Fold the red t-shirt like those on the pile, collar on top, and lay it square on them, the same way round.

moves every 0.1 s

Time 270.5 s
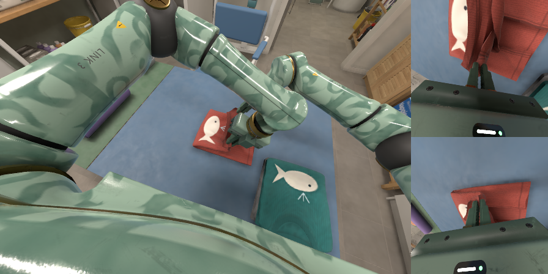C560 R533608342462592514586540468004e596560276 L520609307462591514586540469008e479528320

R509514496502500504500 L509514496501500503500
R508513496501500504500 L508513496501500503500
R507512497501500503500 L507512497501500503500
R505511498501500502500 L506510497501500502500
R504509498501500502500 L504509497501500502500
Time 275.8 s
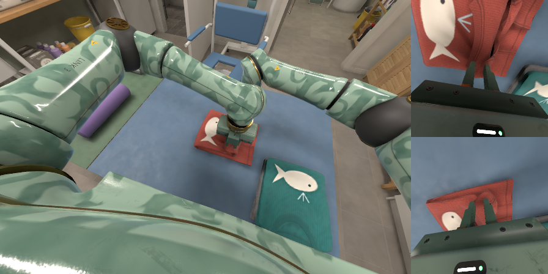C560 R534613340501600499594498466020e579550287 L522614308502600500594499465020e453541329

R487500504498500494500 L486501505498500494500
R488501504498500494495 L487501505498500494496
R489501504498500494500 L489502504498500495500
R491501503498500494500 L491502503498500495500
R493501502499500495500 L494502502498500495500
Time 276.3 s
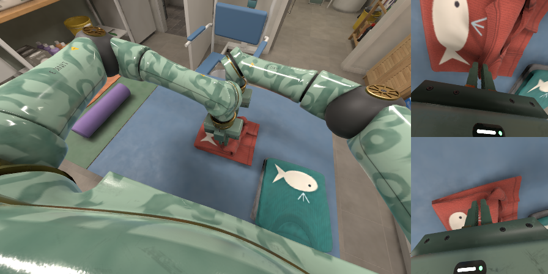C560 R527614342514599494593485466007e565548290 L515615310513599496593486465009e439544330

R495503501499500495500 L495503501498500495500
R496504501499500496500 L496505501498500496500
R496506501499500497500 L496506501499500497503
R497507501499500497500 L497507501499500497503
R498506500499500497497 L498507500499500497496
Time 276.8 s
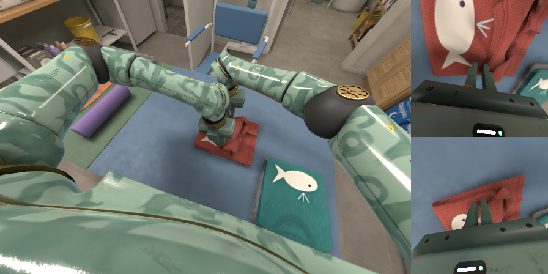C560 R525617343521597492591478466007e556549291 L513618311521598493591478466012e432549329

R498505500499500497500 L498506500499500497500
R500504500500500497500 L499504500499500497500
R501502499500500498508 L502502499
R504501498 L504501498500500500497
R508501496 L508500496
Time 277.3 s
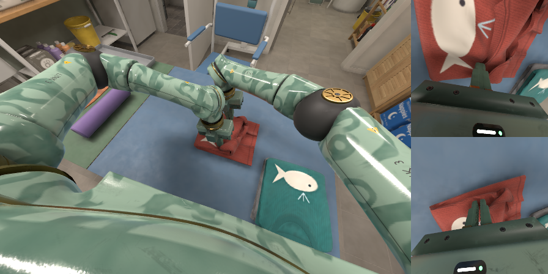C560 R525619343525596491590473466006e553550290 L513620311524597491591474466000e431552328

R510500495 L510500495500500500508
R511500495 L512500495
R513500495 L512500495
R512500495 L512500495
R511500496500500501500 L511499496
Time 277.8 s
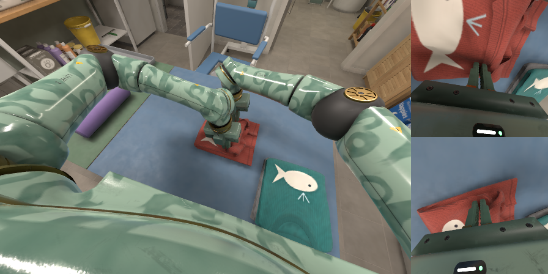C560 R531620341525596491590474466006e562549290 L519621309524597491591474466006e437552329

R510499496 L510499496501500501500
R510499496500500501500 L510500496
R510500496500500501500 L510500496500500501500
R510500496500500501500 L510500496500500501500
R510500495501500501500 L509500496
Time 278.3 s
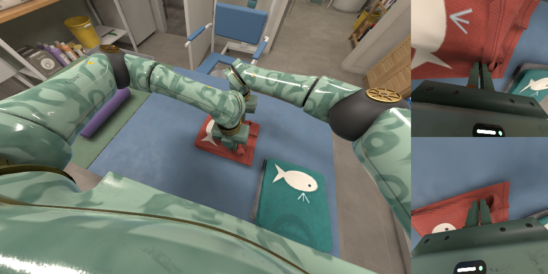C560 R537620339523597491591476466006e570549289 L525621307522597492591476466006e444552329

R510500495501500502500e516504496 L510500495501500501500
R510500496e514504496 L510500495
R510500496500500501500 L510499496501500501500
R509500496500500501500 L509500496500500502500
R509500496500500501500 L510500496
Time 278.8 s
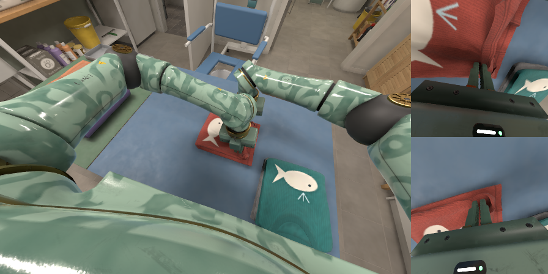C560 R542620337520598493592478466006e577550287 L530621305520598493592479466006e452552328

R510500495500500502500 L510499495501500501500
R510500495501500502500 L510499496501500502500
R511500495501500502500 L511500496501500502500
R512500495501500502500 L512500495501500502500
R512500495501500503500 L512500495501500502500
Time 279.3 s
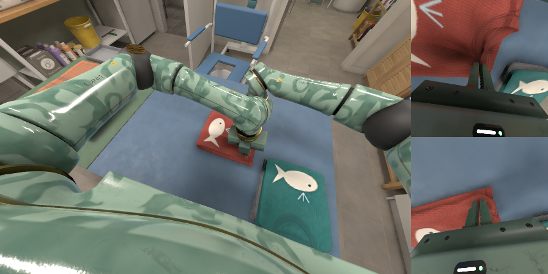C560 R548620334517598494592482466006e586550284 L536621302516598494592483466006e460551327

R511500495501500503500 L511500495501500503500
R510500496 L510500496501500503500
R509500496500500502500 L509500496501500502500
R508500497501500503500 L508500496501500502500
R506500497501500503500 L506500497501500502500
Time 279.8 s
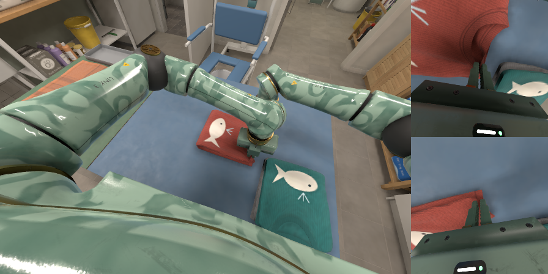C560 R553620333512599495593487466006e593551280 L541621300512599496593487465006e469550324

R505500498501500502500 L504499498501500502500
R503498498501500502500 L503498499501500502500
R502496499 L502496499501500502500
R502494499500500502500 L502494498
R501491499500500502500 L501491499501500501500
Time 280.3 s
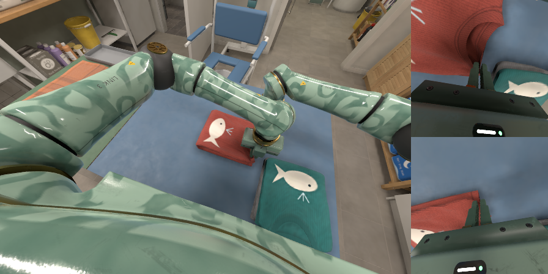C560 R555619332508600497594491466006e596551278 L543620300508600497593492465006e472548323

R501490499501500502500 L501490499501500502500
R500489499 L501489499
R500489499501500501500 L500489499500500502500
R499492500500500501500 L499493499
L500497500
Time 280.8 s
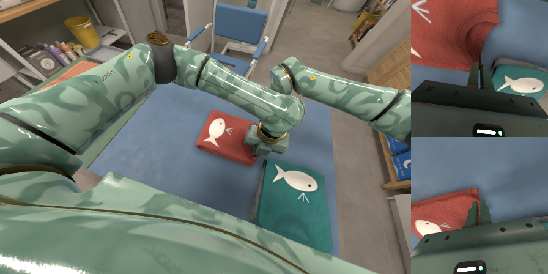C560 R556614332505600498594494466006e599548278 L544615299505600498594495465006e474544323

hold
hold
hold
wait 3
R497500500501500501507 L497500500501500500507
R494500501501500501519 L494500501501500501519
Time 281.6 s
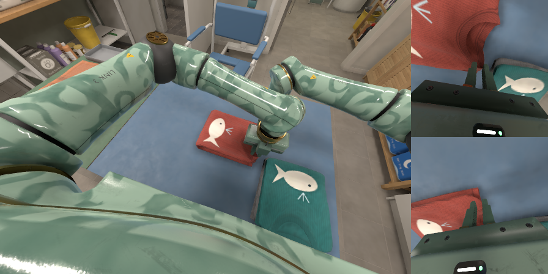C560 R555614332504600498594495465024e598548278 L543615300505600499594495465025e474543323

R492501502500500501500 L491500501
R490501503500500501512 L490501501500499501512
R489501503501500502500 L489501501501499502500e493502503
R489501503501500502512 L488501501501500502512e493502503
R489501502501500502500 L489501501
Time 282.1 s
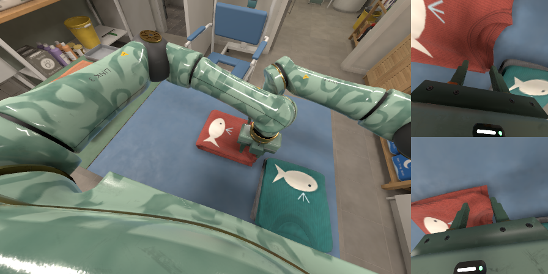C560 R549615334502600499594498465049e595550279 L537616301502600500594498466049e470543324

R489501503501500501507 L490501502501500501507
R491501502501500501500 L491501501501500502500
R493500501 L493500501
R496500501 L496500500
hold
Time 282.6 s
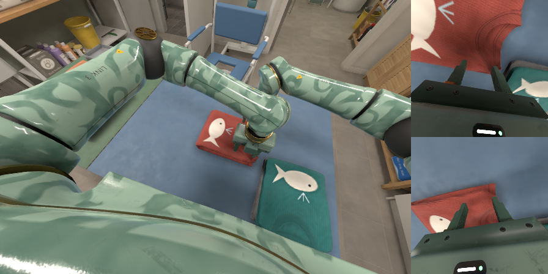C560 R546615335500600500594500465056e593551280 L534616301500600501594500466056e468543325

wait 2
R500499499
hold
R499502499 L499502500
R499505499 L499505500
R499507500 L498507500
R499508500500500501500 L498508500499500500500
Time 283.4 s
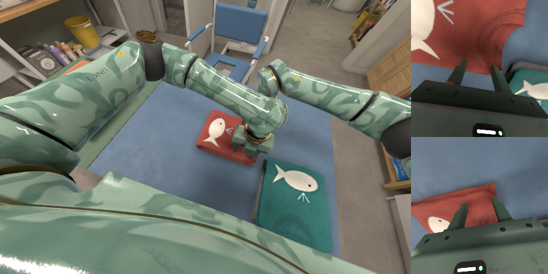C560 R545617335500600500594500465056e593552280 L533618301500600501594500466056e468544325

R498508499 L499508500
R499506499 L499506500
L499503499
hold
R499500500
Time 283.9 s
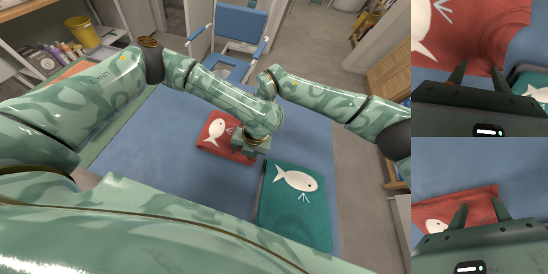C560 R545620334499600500594500465056e592554280 L533621301500600500594500466056e467546325

hold
hold
R500499499
L500499500
L501499500
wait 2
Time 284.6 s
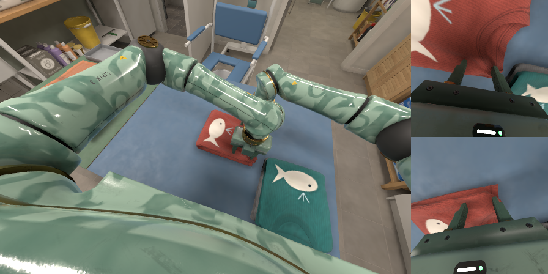C560 R545620334499600500594501465056e592554280 L533621301500600500594500466056e468546325

hold
R500500500
R500502500 L500502500
R499503499 L500503500
R500503499 L499503499
R500503500 L499503499
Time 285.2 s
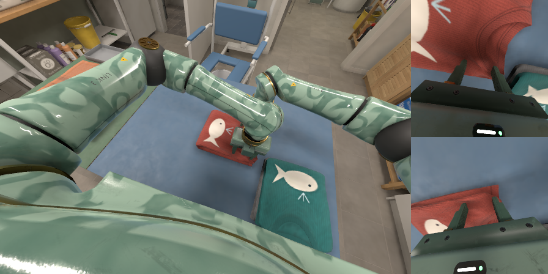C560 R545621334499600500594501465056e592554280 L533622301500600500594500466056e468547325

R500503500 L500503500
R500503500 L500503500
L500504499
R500501499 L500504499
R500502499 L499503500
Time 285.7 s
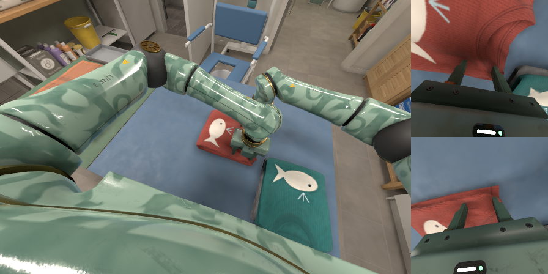C560 R545622335499600500594501465056e592555280 L533624302500600500594500466056e468548325

R500503500 L499503500
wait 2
L500503500
R500503499
hold
R500503500
hold
R499503500500500500496 L499503500500500500496
L498504500
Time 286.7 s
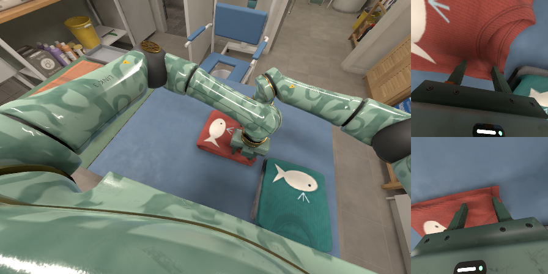C560 R545623335499600500594501465054e592555280 L533624302500600500594500466055e468548325

R498503500500500500494 L498503500500500500494
R498503500 L497503501
R498503500499500500495 L497503501500500500495
R498503500
R498503500500500499496 L497504501500500501495
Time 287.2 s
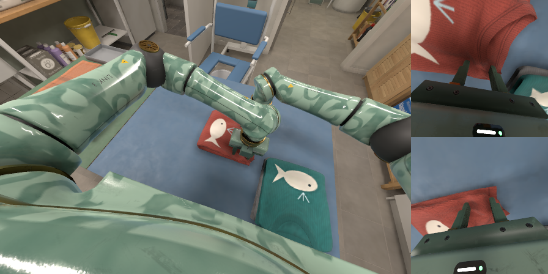C560 R544623335499600500594501465044e591556281 L532624302500600500594500466045e467548325

R498503501
R498503501500500500495 L497503501500500500495
R497503500 L497503501
R498503500500500500496 L497503501500500500496
R498503500 L496504501
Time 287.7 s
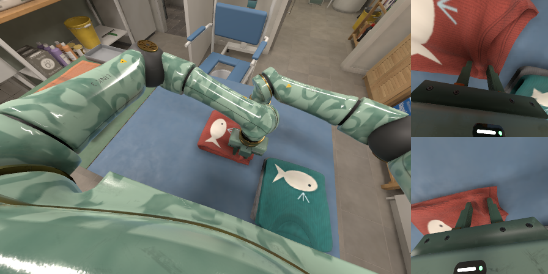C560 R543623335500600501594501465033e590555281 L532624302500600500594500466034e466548326

R498503501499500500495 L496504502500500501494
R497503501
R498504500500500500495 L497503501500500501495
R498503500 L496503501
R498503500500500500494 L496504501500500500495
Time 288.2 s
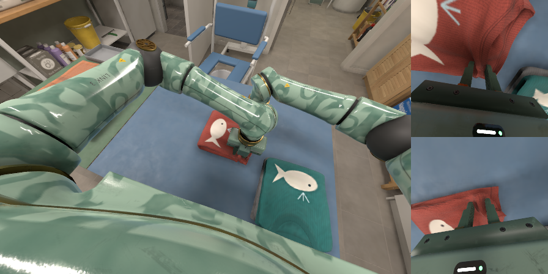C560 R542623336500600501594501465026e589555282 L531624303500600500594500466026e465548326

R497504501 L496504501
R497503501499500500495 L496504501500500501494
hold
R498504500500500500494 L497504501499500501493
R497503500 L496503501
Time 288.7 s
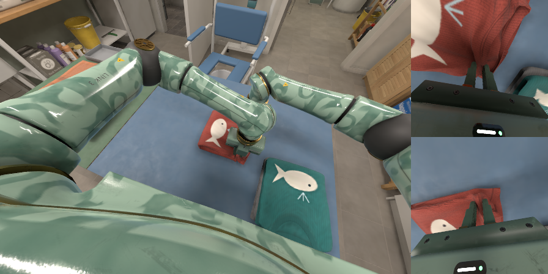C560 R541623336500600500594501465015e588555282 L530624303500600500594500466015e464548326

R497503501500500500492 L496504502500500500493
R496504501500500500493 L495504502500500500493
R497503501500500500495 L495504502500500501495
R498503501499500500495 L497504501500500501495
R499504500499500500495
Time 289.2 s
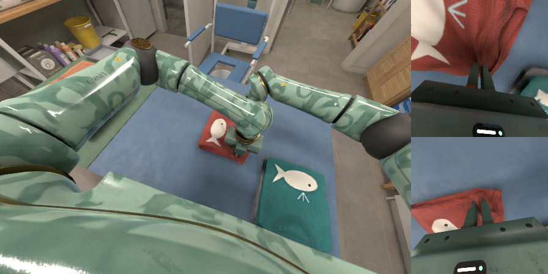C560 R540622337500600500594500465010e587555283 L529624304500600500594500466008e463548327

R499503500
hold
L498503500
hold
L498504500
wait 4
R499501500 L498501500
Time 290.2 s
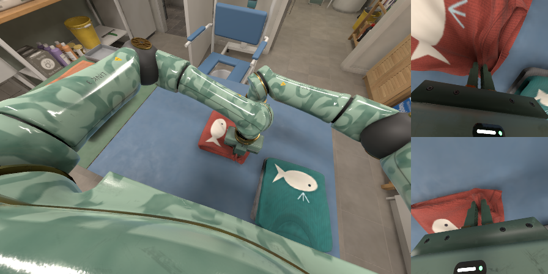C560 R540622337500600500594500465009e587555283 L528624304500600500594500466008e463547327

R498498501 L497498500
R498495501 L497496500
R498493501 L497493500
R498491501 L498491500
R498490500 L498490500
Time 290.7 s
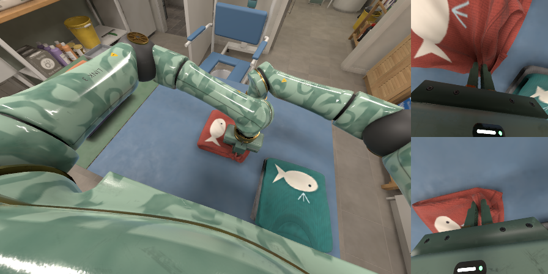C560 R539619337500600500594500465008e587553283 L527621304500600500594500466007e462545327

R498490500 L498490500
R498491501 L498491500
R498492501 L498492500
R499494500 L499494500
R500496500 L500496500
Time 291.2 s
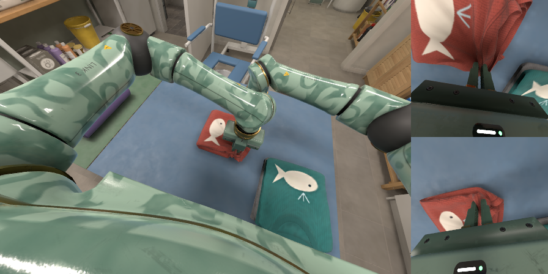C560 R539615337500600500594500465008e587551283 L527616304500600500594500466007e461542328

hold
hold
R499500499
hold
R499499499 L499499499
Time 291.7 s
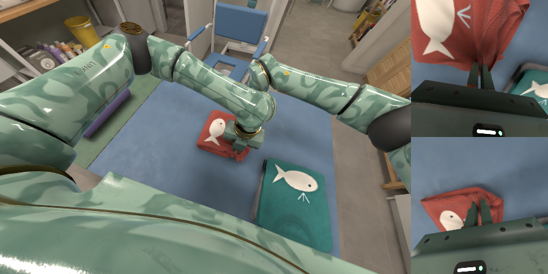C560 R538615337500600500594500465008e587551284 L527616304500600500594500466007e461541328

R498495501 L497495500
R495490502 L495490501500501500500
R493486502 L493487501
R492485503 L492485502
R490483503 L490483503
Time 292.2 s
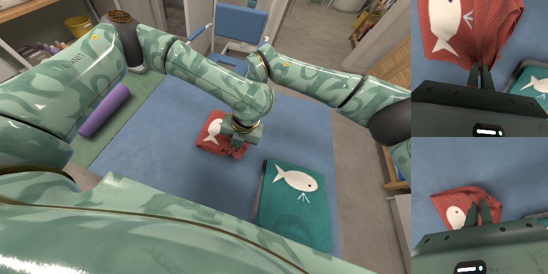C560 R535609338500600500594500465008e585548285 L523610305500600500594500465007e458537329

R488481504501499500500 L488482504
R487481505 L487481504
R487481505500500500500 L487480504
R486481505 L486481504
R485481505 L485481505
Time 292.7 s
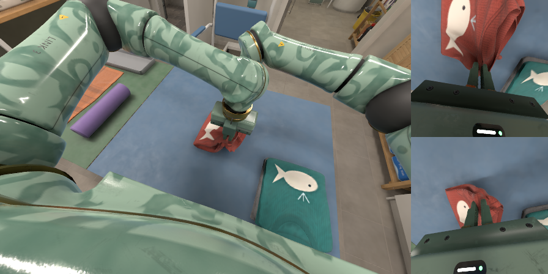C560 R528598341500600500594500466008e579541288 L516599308500600500594500465007e450529330

R485482505 L485482505
R485483505 L486484504
R486485505 L486485504
R488486505 L487487504
R489489504 L489489503
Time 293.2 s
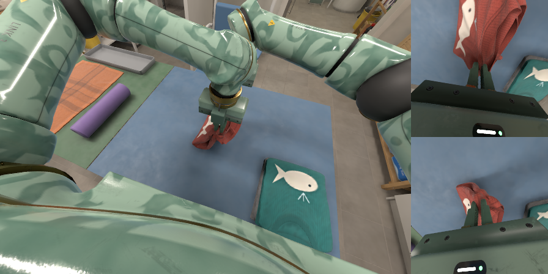C560 R520590344500600500594500466008e571536290 L509591310500600500594500465007e441523329

R491491503 L491491503
R495495501
R498498500 L498498500
L500500499
L500500499
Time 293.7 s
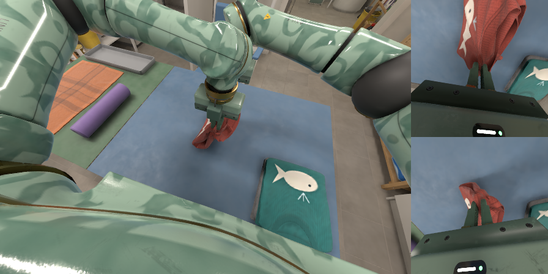C560 R519588344500600500594500466008e568534291 L507590311500600500594500465007e438522329

hold
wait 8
R500498499 L500498499
R500497500 L500496499500499500500e500501500
R500494500 L500494499
R500492500 L500492500
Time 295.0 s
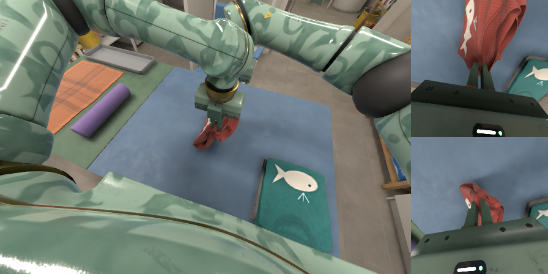C560 R519587345500600500594500466008e568534291 L507588311500600500594500466007e438522329

R500490499 L500490500
R500488499 L500488499
R500487500 L500487499
R500486500500501500500 L499486499
R500485500 L499485499
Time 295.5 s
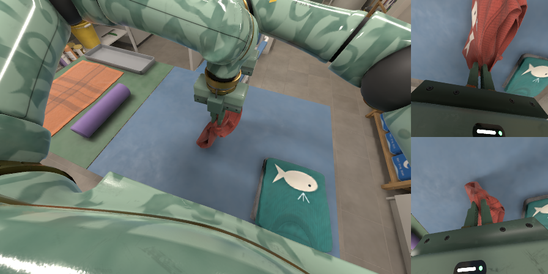C560 R519581344500600500594500465008e567530290 L507582311500600500594500466007e437517328

R500484500 L500484499500501500500
R501484499500501500500 L500485500500502500500
R503484499500503500500 L500485500500502500500
R505486499500504500500 L500485500500503500500
R506486499500505500500 L500486501500505500500
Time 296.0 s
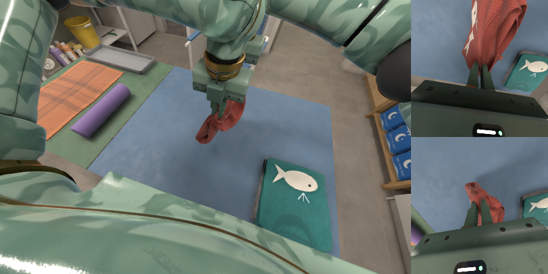C560 R520573344500600500592500462008e568525290 L507574311500600500593500462007e436512327

R506487499500506500500 L500488501500506500500
R507489498500506499500 L500489501500507500500
R508491498500507499500 L499491502500508500500
R509493498500508500500 L500493503500508500500
R510496498500509500500 L500496503500508500500
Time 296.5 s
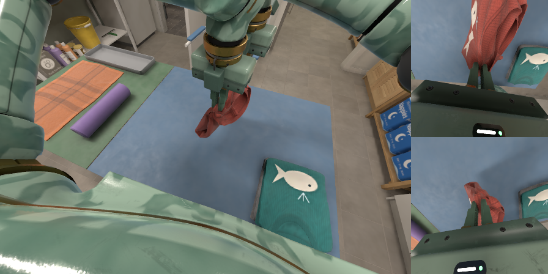C560 R524568344500600500587500451008e571522289 L507569313500600500587500450007e436510326

R511498497500510500500 L500498503500509500500
R511499496500511500500 L501499503500510500500
R511499496500511500500 L501499504500511500500
R512499496500511500500 L501499505500512501500
R512499496500511500500e512505497 L501500505500512501500e501509503
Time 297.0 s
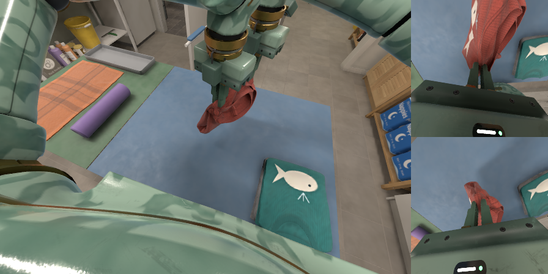C560 R530567342500600500575500434008e577522287 L507568315500600499576500435007e436513327

R512500495500512500500 L501500505501512500500
R512500495500512500500 L501500506501512500500
R512499495500512499500 L502499506500512500500
R512499495500513499500 L502499506500512500500
R511499494500513500500 L502499507500512500500
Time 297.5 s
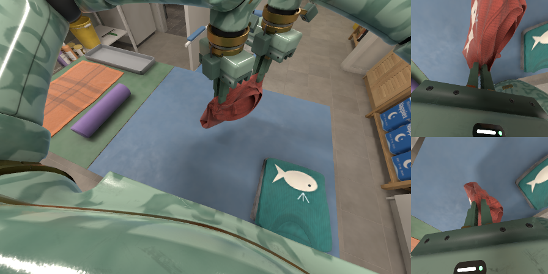C560 R537567340501600500558500419008e584524285 L508568319500600500559500419007e436517328

R511500493500512500500 L503499507500512500500
R511500494500512500500 L503500506500513500500
R511499494500513500500 L503500507500513500500
R509499494500512500500 L503499508501512500500
R509499494500512500500 L503499507501511500500
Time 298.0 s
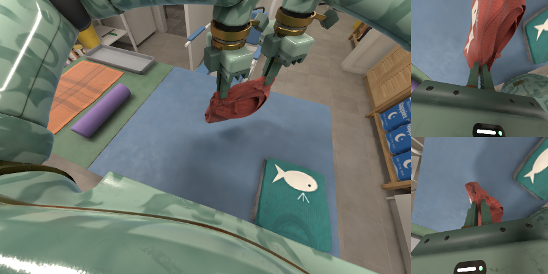C560 R543568337500600500538500408008e590525283 L510568323500600500538500408007e438520329

R509499493500512500500 L504500506500511500500
R509500493500511500500 L504500507500511500500
R507500494499510500500 L504499507500511500500
R507499495499510500500 L504499506500510500500
R506499494500510500500 L504500505500510500500
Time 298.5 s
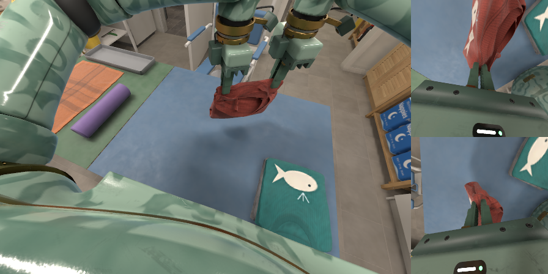C560 R547568334500600500520500402008e595527281 L512568327500600499520499402007e440523329

R506499494500509499500 L504500506501509500500e506507501
R505499495500508499500 L504499505501508500500e505507501
R504499496500508500500 L503499505500507500500
R504500496500507500500 L503499504500507500500
R504500496500506500500 L503499503500506500500
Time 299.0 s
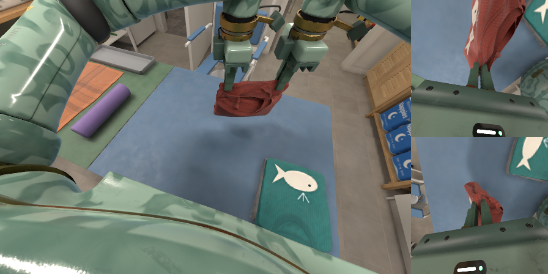C560 R550567331500600500503500400008e598528279 L515568330500600500503500400007e443526330

R503499497500505500500 L502500502500505500500
R502499497500504500500 L502500502500504500500
hold
R500499499500502500500 L500499500501502500500
R500499499 L500499500
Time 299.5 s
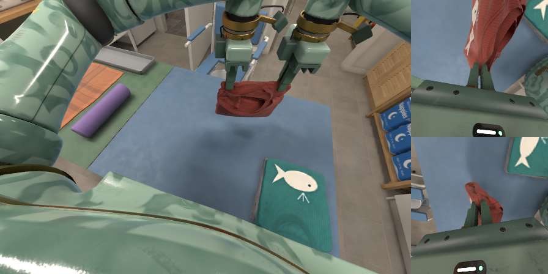C560 R551567330500600500497500400008e599528278 L515568331500600500497500400007e444527330

hold
hold
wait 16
B496497493
B489491478
B481484461
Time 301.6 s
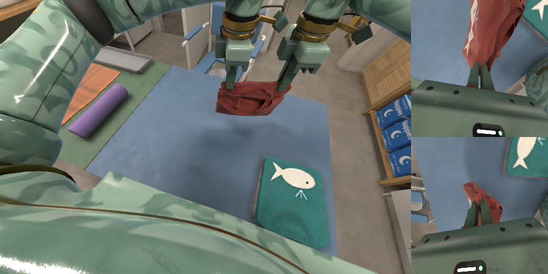C560 R551568330501600499496499400008e600528277 L516569331501600500497500400007e445527329

B474478447
B469474439
B468474437
B470476440
B474479449
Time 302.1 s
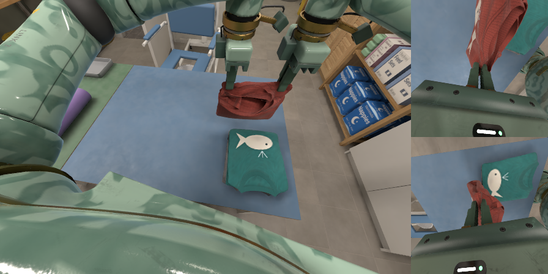C560 R551567331500600500496500400008e598528278 L516568332500600500497500400006e444527330

B481484463
B491492481
hold
hold
hold
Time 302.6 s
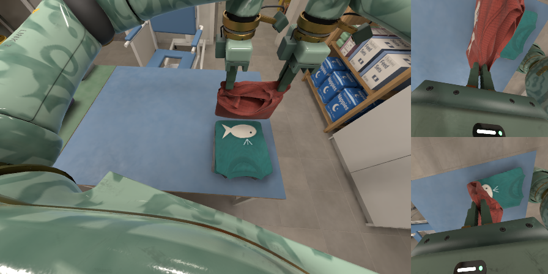C560 R551568330500600500496500400008e599528278 L516569331500600500497500400006e445527329

hold
hold
hold
hold
hold
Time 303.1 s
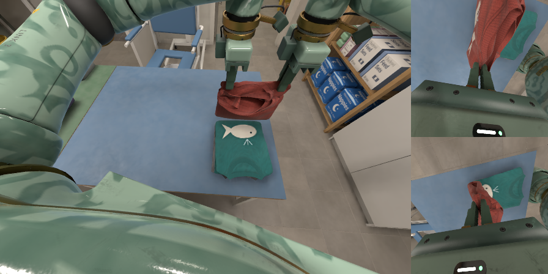C560 R551567330500600500496500400008e599528278 L516568332500600500497500400006e444527330

hold
hold
hold
hold
hold
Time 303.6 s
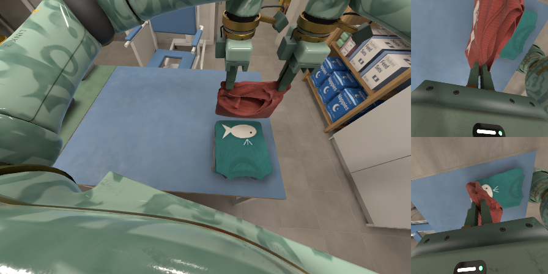C560 R551567330500600500496500400008e599528278 L516568332500600500497500400006e444527330

hold
hold
hold
hold
hold
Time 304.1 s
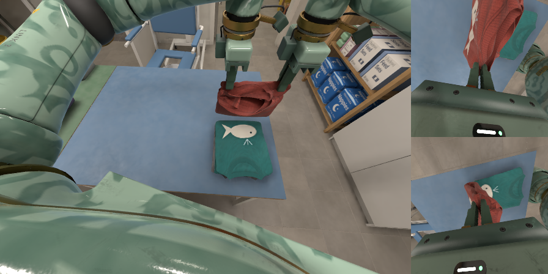C560 R551567330500600500496500400008e599528278 L516568332500600500497500400006e444527330

hold
hold
hold
hold
hold
